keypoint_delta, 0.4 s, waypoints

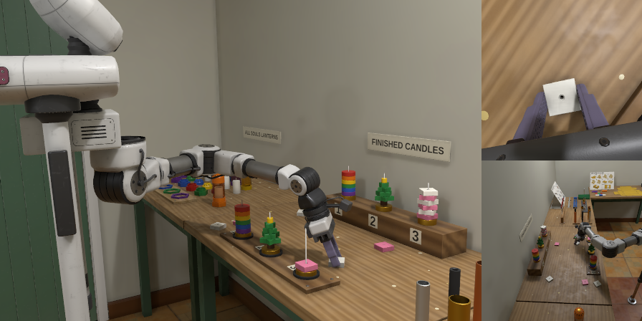R 238 466 1146, 35 93 -10, -28 0 -96, 40. Base. Camera 483, -1 17 99, 100 3 0

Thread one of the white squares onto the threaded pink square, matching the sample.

R500485500497500494503500506 B500500500
